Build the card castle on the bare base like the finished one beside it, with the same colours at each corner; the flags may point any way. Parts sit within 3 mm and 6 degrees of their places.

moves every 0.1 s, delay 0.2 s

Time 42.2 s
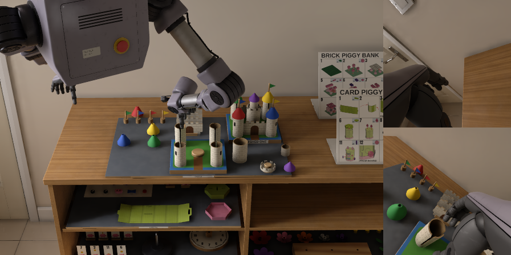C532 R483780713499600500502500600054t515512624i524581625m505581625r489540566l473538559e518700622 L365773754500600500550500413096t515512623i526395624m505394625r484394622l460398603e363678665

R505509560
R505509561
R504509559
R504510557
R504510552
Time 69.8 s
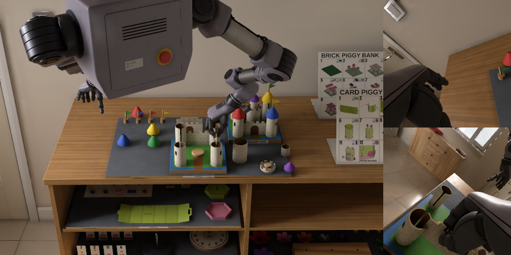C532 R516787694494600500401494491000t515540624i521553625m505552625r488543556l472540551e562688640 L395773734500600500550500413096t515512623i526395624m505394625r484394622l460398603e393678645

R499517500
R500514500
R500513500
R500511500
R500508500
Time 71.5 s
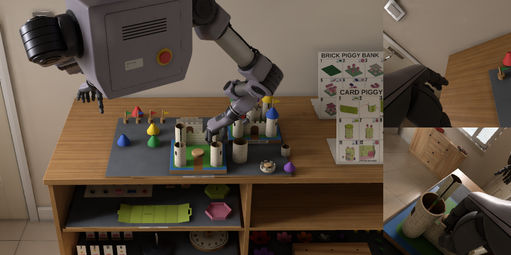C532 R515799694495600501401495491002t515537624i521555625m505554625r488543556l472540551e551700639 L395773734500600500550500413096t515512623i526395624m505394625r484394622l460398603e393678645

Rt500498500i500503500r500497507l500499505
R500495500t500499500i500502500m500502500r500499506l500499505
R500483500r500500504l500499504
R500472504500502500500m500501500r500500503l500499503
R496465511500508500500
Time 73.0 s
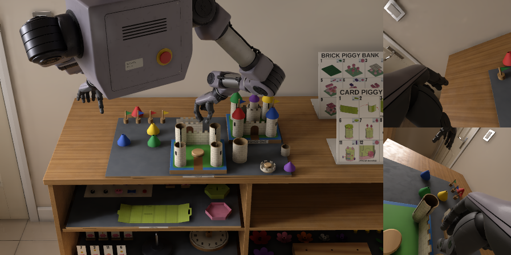C532 R503783719497600502420497560014t515532624i522561625m505561625r489540566l473538559e550701637 L395773734500600500550500413096t515512623i526395624m505394625r484394622l460398603e393678645

R484507533500528498500
R483508533499529498500
R483509532499529499500
R483509531500528499500
R486509527500524499500
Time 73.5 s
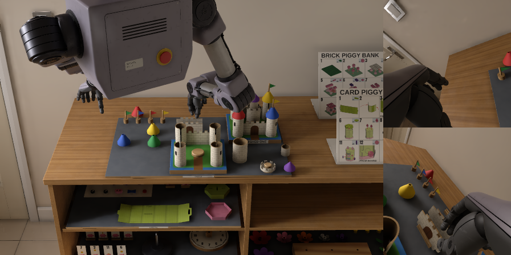C532 R495787737499600501462499593014t515532624i522561625m505561625r489540566l473538559e526715640 L395773734500600500550500413096t515512623i526395624m505394625r484394622l460398603e393678645

R488510522499519499500
R492508514499512499500
hold
R499502500
hold
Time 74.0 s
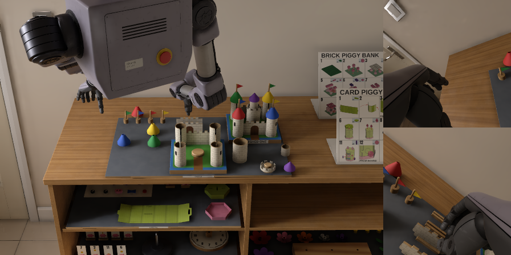C532 R488791751499600500502500600014t515532624i522561625m505561625r489540566l473538559e506718651 L395773734500600500550500413096t515512623i526395624m505394625r484394622l460398603e393678645

hold
hold
R496506503
R493514506
R493521506
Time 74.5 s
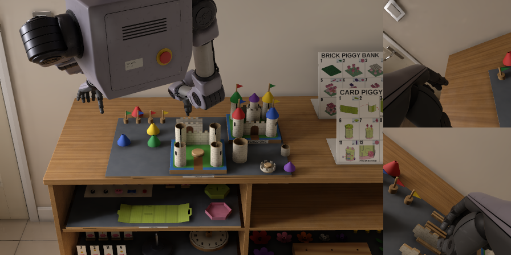C532 R488792751500600500501500600014t515532624i522561625m505561625r489540566l473538559e505718651 L395773734500600500550500413096t515512623i526395624m505394625r484394622l460398603e393678645

R496523503
R499520500
R500515500
R500508500
hold
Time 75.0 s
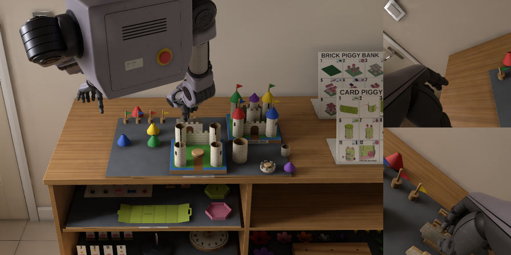C532 R486802753500600500501500600014t515532624i522561625m505561625r489540566l473538559e498716657 L395773734500600500550500413096t515512623i526395624m505394625r484394622l460398603e393678645

hold
Rt500501500i500499500m500498500
Rt500504500i500496500m500495500
Rm500495500
Rt500504500i500496500m500495500
Rt500504500i500495500m500495500
Rt500504500m500495500
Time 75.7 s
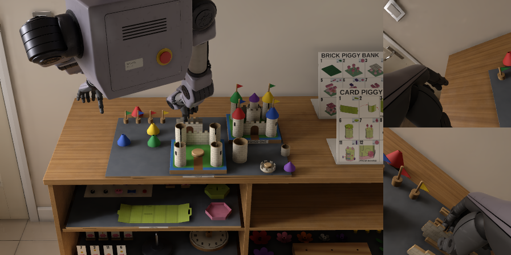C532 R486803753500600500501500600008t515535624i521558625m505557625r489540566l473538559e497716658 L395773734500600500550500413096t515512623i526395624m505394625r484394622l460398603e393678645

Rt500504500i500495500m500496500
R500501500t500502500i500499500m500498499
Rt501507497i500497498m500496497r500500499l500500499
Rt501513495i500495497m500494496r500500497l500500497
R500498499t502514494
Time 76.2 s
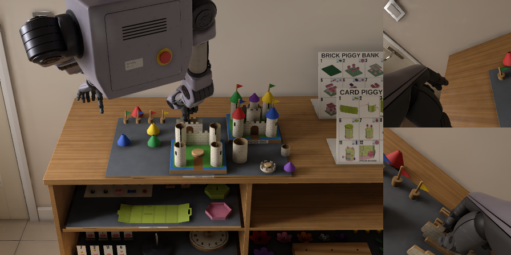C532 R486803753500600500501500600000t515538625i521553626m505553626r489540566l473538559e497716659 L395773734500600500550500413096t515512623i526395624m505394625r484394622l460398603e393678645

R500486500i500494498m500493497r500500497
R500472500r500500497l500500498
R500457497501498500500l500500498
R500449492501494500500t501512496r500500497l500500498
R500453482500485500500m500494497r500501497l500501498
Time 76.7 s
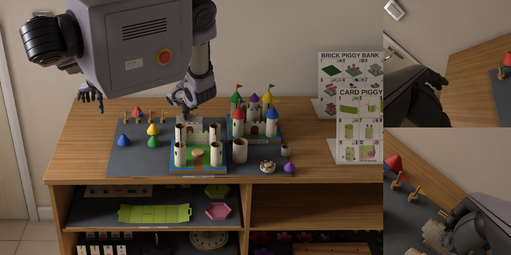C532 R486798753500600500502500600000t515540623i521554625m505552625r489540562l473538556e500717655 L395773734500600500550500413096t515512623i526395624m505394625r484394622l460398603e393678645

R498465473500477500500
R497476466500472500500r500501498l500501498
R497483464500470500500
R497488464500469501500
R498492463500468501500r500501499l500501499
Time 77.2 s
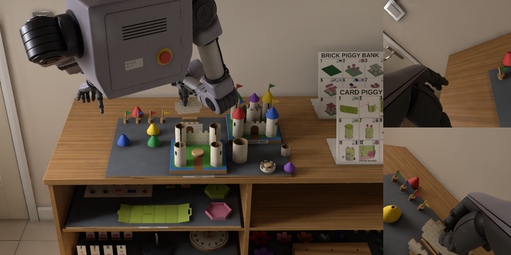C532 R485776742500600502471499596000t515540624i521554625m505552625r488541558l473539553e518718642 L395773734500600500550500413096t515512623i526395624m505394625r484394622l460398603e393678645

R498495464500469501500
R498495464500469502500
R498495464500469502500
R498496464500469501500
R497497464500469501500
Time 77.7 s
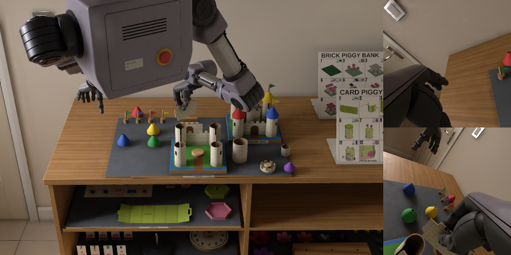C532 R483771722498600502423497564000t515540624i521554625m505552625r488542556l472540552e538710634 L395773734500600500550500413096t515512623i526395624m505394625r484394622l460398603e393678645

R498498464500469502500
R498502465499469502500
R498507468499472501500
R498512476499479501500
R499516485499487501500
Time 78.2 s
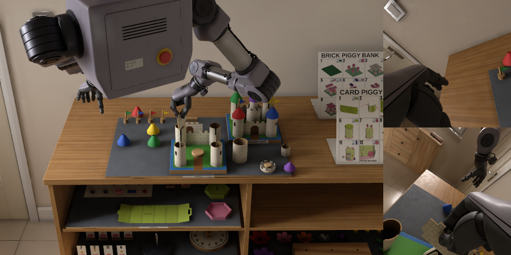C532 R481770702496600501401495512000t515540624i521554625m505552625r488542556l472540552e548703634 L395773734500600500550500413096t515512623i526395624m505394625r484394622l460398603e393678645

R500511494500494501500
R500504499500498500500
hold
hold
R501502500500501502500
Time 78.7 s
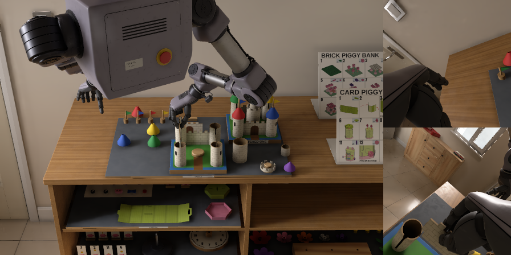C532 R480775694494600500401494489000t515540624i521554625m505552625r488542556l472540552e545706633 L395773734500600500550500413096t515512623i526395624m505394625r484394622l460398603e393678645

R502505500499501504500
R502508500499501503500
R500510500500501502500
R499514500
R500517500
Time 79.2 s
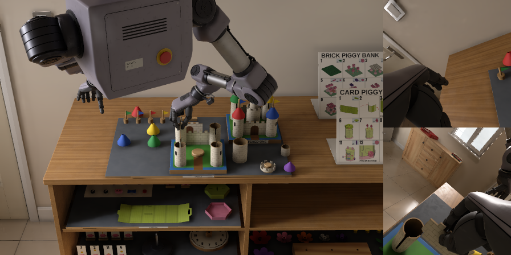C532 R481777695491600499401491490000t515540624i521554625m505552625r488542556l472540552e545705633 L395773734500600500550500413096t515512623i526395624m505394625r484394622l460398603e393678645

R500518500
R500519500
R500519500500499500500
R500519500
R500518500
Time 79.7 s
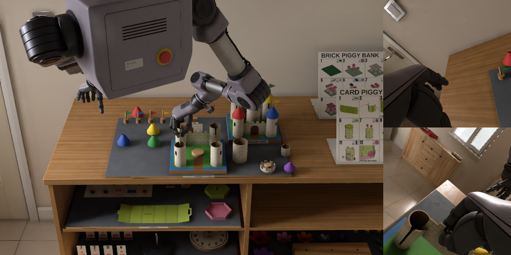C532 R481786694490599499401490491000t515540624i521554625m505552625r488542556l472540552e540709632 L395773734500600500550500413096t515512623i526395624m505394625r484394622l460398603e393678645

R500516500
R500514500
R500513500
R500510500
R501508501
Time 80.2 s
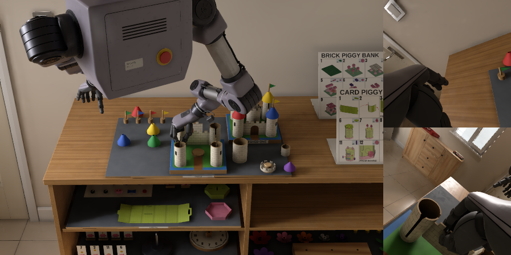C532 R481796694489599499401489490000t515540624i521554625m505552625r488542556l472540552e533713633 L395773734500600500550500413096t515512623i526395624m505394625r484394622l460398603e393678645

hold
R500501500
hold
hold
Rt500506498i500496499m500497499
